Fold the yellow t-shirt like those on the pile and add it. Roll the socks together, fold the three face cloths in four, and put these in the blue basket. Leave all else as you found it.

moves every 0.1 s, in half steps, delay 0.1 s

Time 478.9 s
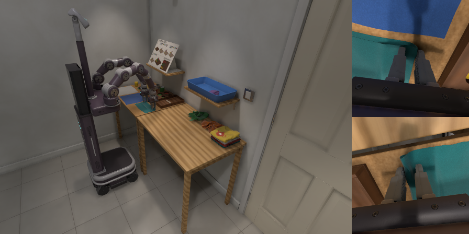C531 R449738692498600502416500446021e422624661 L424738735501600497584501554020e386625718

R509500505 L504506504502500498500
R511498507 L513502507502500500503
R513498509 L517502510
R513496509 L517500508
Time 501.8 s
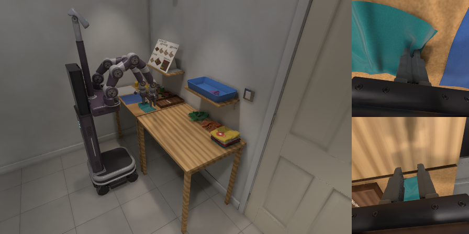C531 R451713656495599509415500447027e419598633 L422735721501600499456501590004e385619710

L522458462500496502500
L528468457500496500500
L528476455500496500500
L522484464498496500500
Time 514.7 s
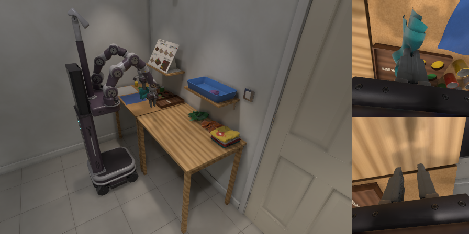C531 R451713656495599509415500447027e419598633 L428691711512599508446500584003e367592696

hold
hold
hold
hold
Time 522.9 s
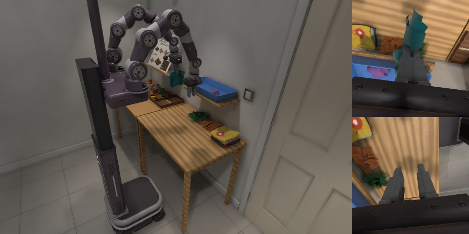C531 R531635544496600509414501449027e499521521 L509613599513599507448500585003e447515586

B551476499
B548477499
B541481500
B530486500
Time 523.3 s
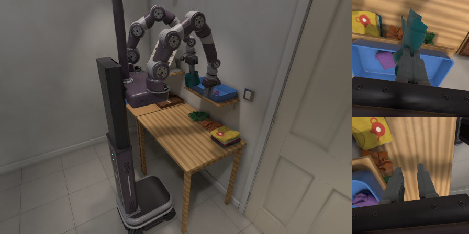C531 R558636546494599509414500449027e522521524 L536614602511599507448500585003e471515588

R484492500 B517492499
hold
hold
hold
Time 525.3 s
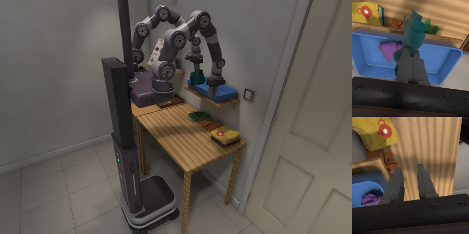C531 R563635547495599509414500449027e531520524 L545613604514599508448500585003e481516590

L559490544505498489500
L559494544507498489500
L559500544505498491500
L559510542
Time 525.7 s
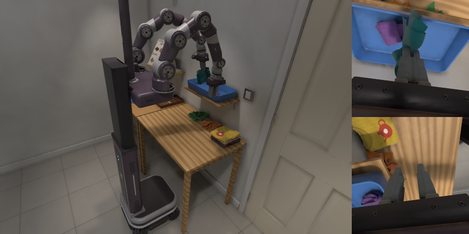C531 R564636547495599509414500449027e531520525 L558611614520597512447500585003e487520593

L554520541502500496500
L546530536502500498500
L533546525500500502500
L520562516497500506500
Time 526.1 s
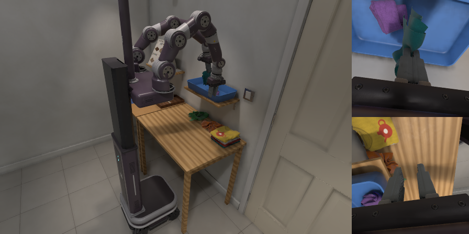C531 R564636547495599509414500449027e531520524 L569617622520597513446500584003e496530598

L507572511495500507500
L499574510495500509500
L491568515495500509500
L484564522495500507500
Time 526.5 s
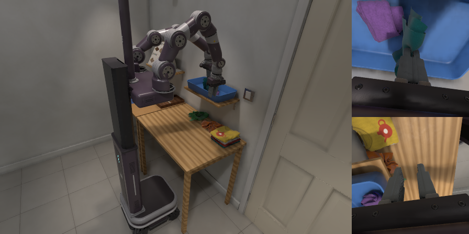C531 R564635547495599509414500449027e531520524 L571632625513599509446499584003e504543602

L475558533494500505500
L468554541496500504500
L466548546496500504500
L466546546497500506500
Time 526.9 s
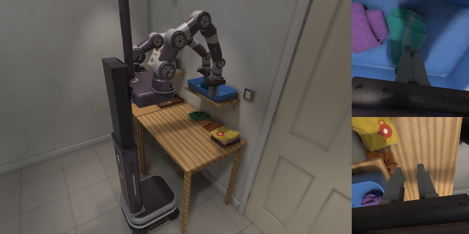C531 R564635547495599509414500449027e531520524 L566645633508600505446500584003e506552608

L467544548497500506500
L469540547498500504500
L474526537498500502500
L480512524498500502500
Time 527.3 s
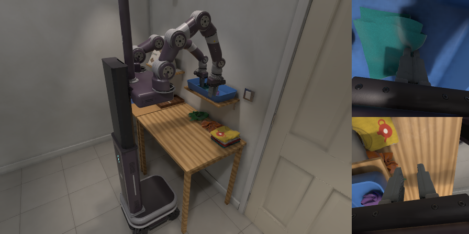C531 R564635547495599509414500449027e531520524 L560655643504600502446500584003e505560615

L487504511
hold
hold
hold
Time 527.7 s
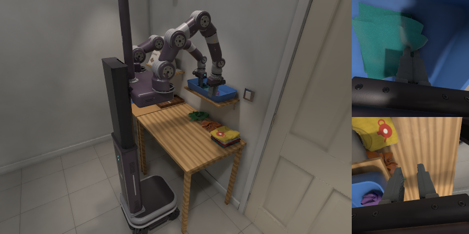C531 R563635547495599509414500449027e531520524 L558656646503600501447501585003e504561618

L495502507500500500517
L491502513
L491500511502500500500
L492498505
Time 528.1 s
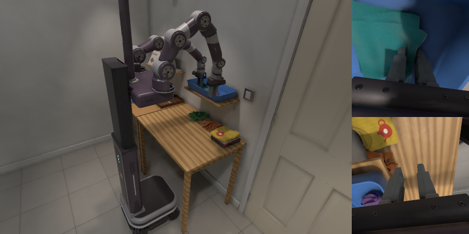C531 R564636547495599509414500449027e531520524 L558656648503600502447500584020e504562619

L491496507
L487496513
L487492515
L489482513
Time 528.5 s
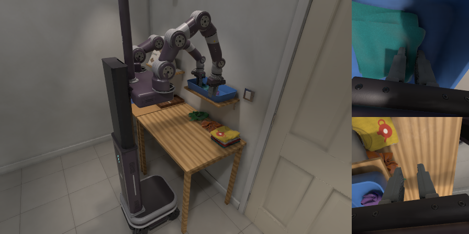C531 R564635547495599509414500449027e531520524 L556656650503600502447500585020e503561620

L495470507502500498500
L496460498504500496506
L497458492503500494500
L497458490503500494514
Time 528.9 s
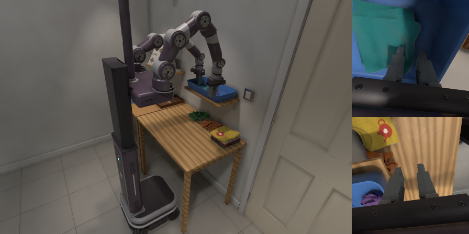C531 R564635547495599509414500449027e531520524 L555649651506600504446500584026e501556620

L496448480505500493500
L491438469505500491514
L483442453
L476454440502500500505
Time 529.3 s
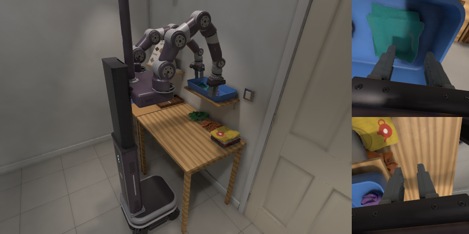C531 R564636547495599509414500449027e531520524 L554638646512599507446500584053e497543615

L477470446
L484486461
L490496481
L495498494498500500500
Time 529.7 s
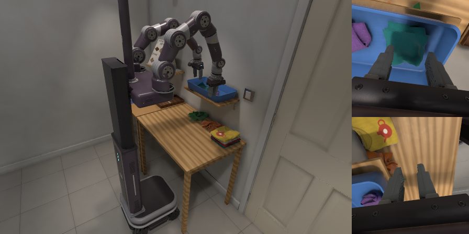C531 R563635547495599509414500449027e531520524 L550633636512599509446499584058e494534609

hold
hold
R496498500500500500503 L491498491500506500500
R494498501500500500505 L482496484500512502500
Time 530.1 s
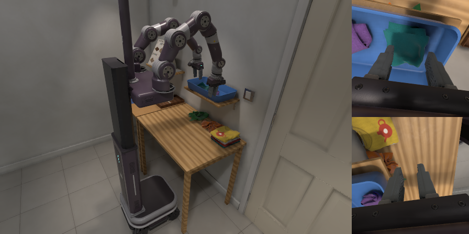C531 R564636547495599509414500449029e531520525 L550633636512599508447500585058e493534608

R490498505 L471494475498522502500
R489498507 L463494468498532504500
R487498509 L458496466498534504500
R487498509500500498505 L460494466498534504500
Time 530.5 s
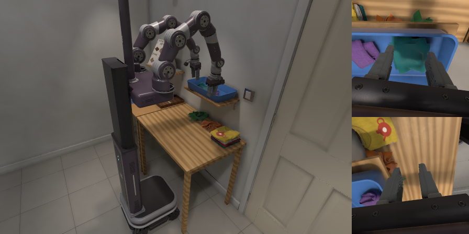C531 R562635548495599509414500449032e531520525 L544632630511599505464499593058e490530606

R487498509 L464496465498536504500
R489498507 L469496467498536504500
R489498509498500500500 L469498469499534506500
R489498509498500500505 L471498471498534504500
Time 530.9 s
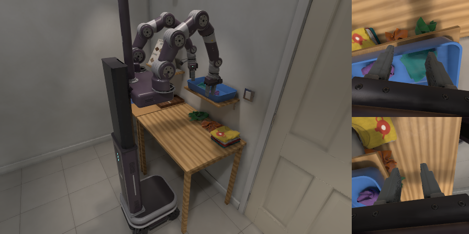C531 R560635550496600508414500449037e529520527 L537632623509600502490499600058e487526603

R489496509 L475496472498536502500
R487496507500498500503 L477498474498536502500
R487498507 L479498474498534502500
R487498509 L481500474500534500500
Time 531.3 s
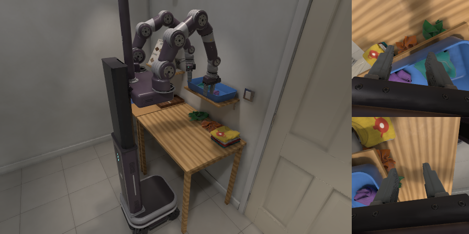C531 R558635552495600507414500448045e528519528 L532632617507600499517500598058e484523601

R489498509 L483500474500534500500
R489498507500500498505 L483500474500534500500
R487498507 L485500473500536500500
R487498509 L485500473498536500500
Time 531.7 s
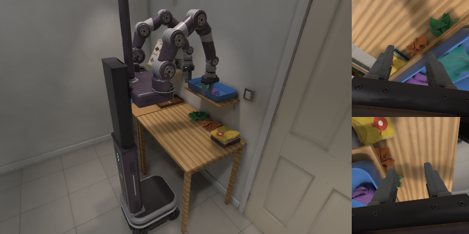C531 R556635554496600507414500448050e527519529 L528632611506600497543500590058e483522598

R489498509 L487500475498534500500
R489498509498500500505 L487502475500534500500
R489498509 L489502475500536500500
R489498509 L494502477500536500500
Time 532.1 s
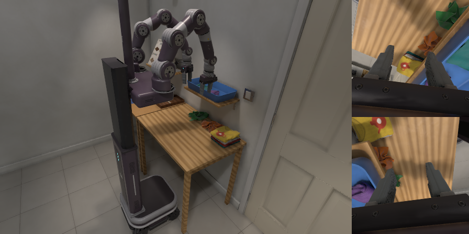C531 R553635557496600506414500448055e525519531 L526633606505600496565500576058e482521596

R487498507 L496502478500534500500
R489498507500498500503 L498502478500534500500
R490498505 L498502484498526500500
R492498505 L499502490498516500500
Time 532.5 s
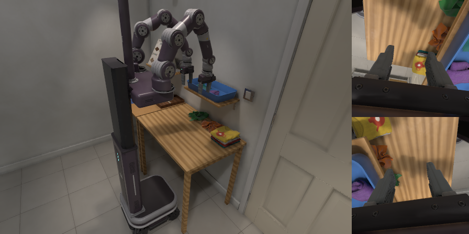C531 R551635558496600506415500448058e524519532 L526634601504600494583500556058e483521594

L497500494500508500500
L498498498
hold
hold
hold
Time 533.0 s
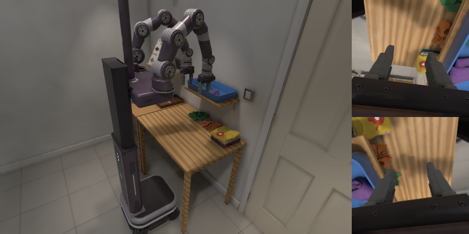C531 R551635559496600506415500448058e524519532 L526634600503600494585500552058e483522594

B492503500
B479509501
B466515502
B456518503
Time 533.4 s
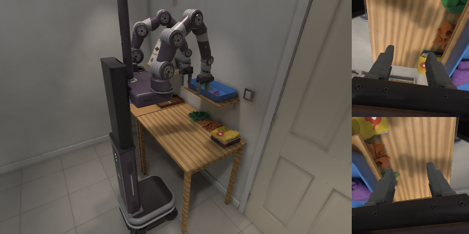C531 R547636558495600506415499447058e519518532 L522634600502600494585501552058e478521593

B449521504
B449521504
B453520503
B461516502
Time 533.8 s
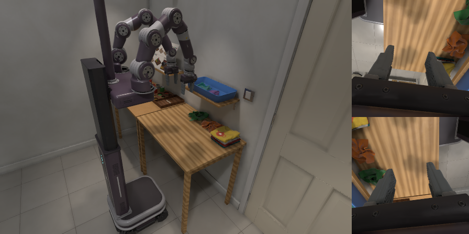C531 R519634555497600506416500446058e497518529 L494633596504600494585500553058e455521590

B475511501
B489505501
B498503500
B501506500
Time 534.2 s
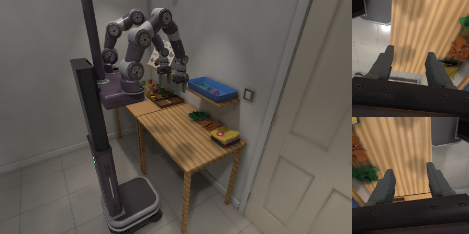C531 R510634554497600506416500446058e485519528 L484633595504600494585500553058e443522588

B500512500
B500517500
B500523500
B500528500
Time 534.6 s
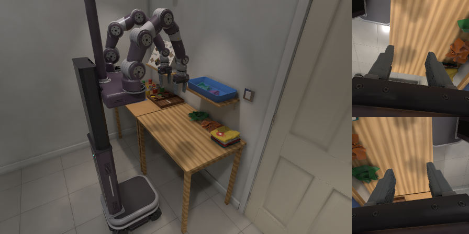C531 R509635559496600506416500446058e482519532 L483634600503600494585501553058e440522592

B500533500
B500537500
B500541500
B500546500
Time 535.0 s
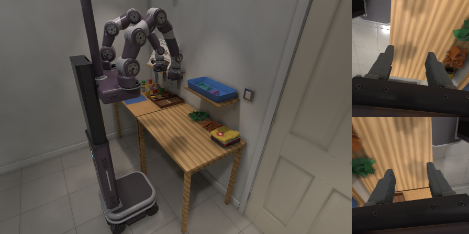C531 R500635572496600506416500446058e475519543 L475634613503600494585500553058e433522604

B500550500
B500553500
B500557501
B500560501
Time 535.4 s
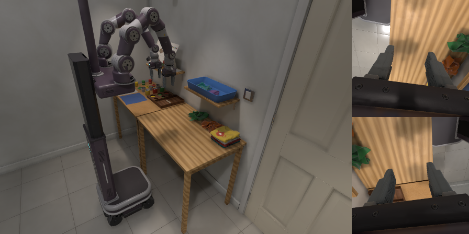C531 R488635591496600506416500446058e463519562 L463634632503600494585500553058e421521622

B501563500
B501566500
B500568500
B500570500
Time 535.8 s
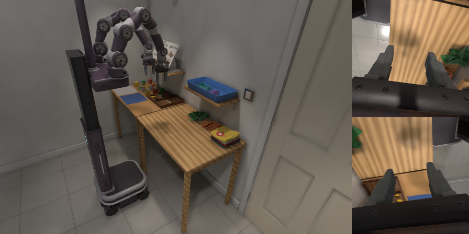C531 R474635615496600506416500446058e449519585 L448634656503600494584500554058e407522645

B500571500
B500572500
B500573501
B500573501
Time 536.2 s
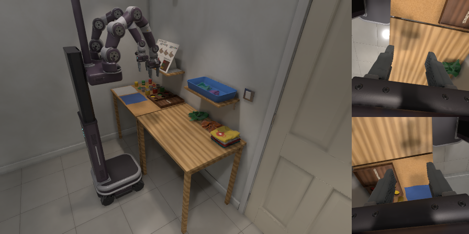C531 R456635641496600506416500446058e432519611 L431634682503600494584500554058e390521672

B500572500
B500573500
B500572500
B500570500
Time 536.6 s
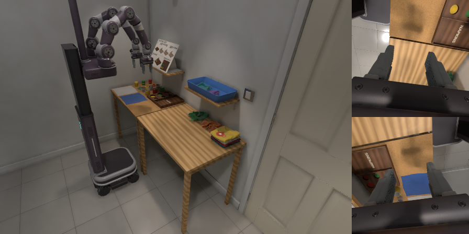C531 R440635669496600506416500446058e415519638 L414634709503600494584500554058e373522699

B500568500
B500567500
B500565500
B500562501
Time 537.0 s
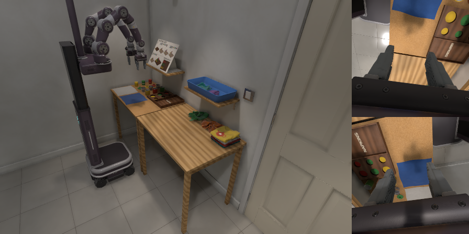C531 R423635694496600506416500446058e399519664 L398634735503600494584500554058e357522724

B501559501
B501556500
B500552500
B500548500
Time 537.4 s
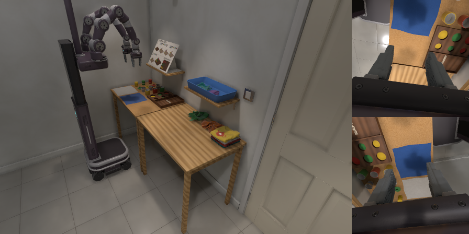C531 R410635716496600506416500446058e385519686 L384634757503600494584500554058e343522746

B500543500
B500539500
B500535500
B500530500
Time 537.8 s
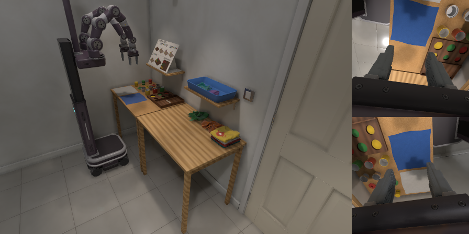C531 R400635731496600506416500446058e374519702 L374634772503600494584500554058e332521763

B500525500
B500520500
B500515500
B500509500
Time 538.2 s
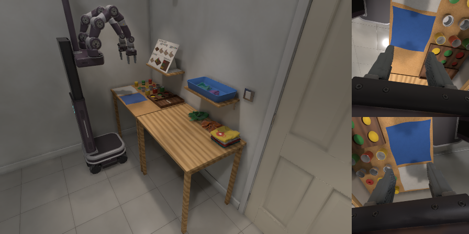C531 R394635740496600506416500446058e368519712 L368634781503600494584500554058e326522772

B500504500
hold
hold
hold
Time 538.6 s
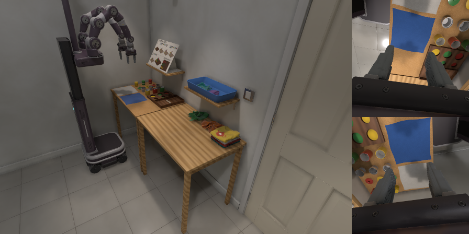C531 R394635741496600506416500446058e367519714 L368634782503600494584500554058e325522775

hold
hold
hold
R498504498 L498504498
